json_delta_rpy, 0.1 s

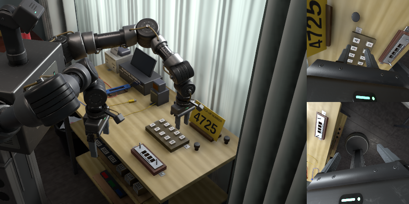R 372 -108 332, 0 0 -100, 0 -100 0, 110. L 599 309 119, 0 0 -100, -59 -81 0, 43. Base. Camera 751 -957 1164, -18 79 -59, 97 22 0

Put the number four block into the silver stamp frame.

{"left": {"position": {"x": 1.2, "y": 1.1, "z": -14.7}, "rotation": {"roll": 0.0, "pitch": -0.1, "yaw": -1.1}}}
